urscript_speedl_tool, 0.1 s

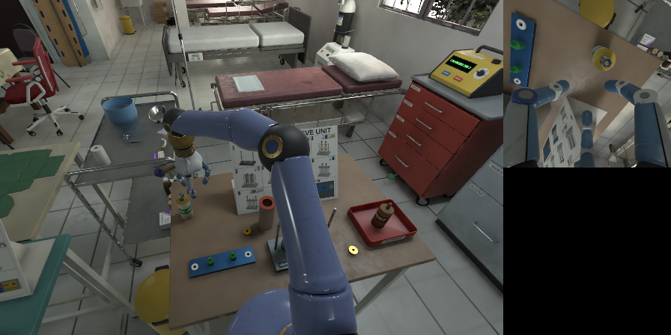R -194 587 529, 1 100 -1, -13 1 99, 61, tips 0 -39 146, 33 19 147, -33 19 147. Base. Camera 761, 0 69 73, 100 0 0

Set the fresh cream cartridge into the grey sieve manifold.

speedl(in_tool([0.179, 0.025, 0.029, 0.00, 0.00, 0.00]), a=5)
rq_move(146)
set_thumb([0.000, 0.000, 0.000])
set_index([0.000, 0.000, 0.000])
set_middle([0.000, 0.000, 0.000])
set_base([0.000, 0.000, 0.00])
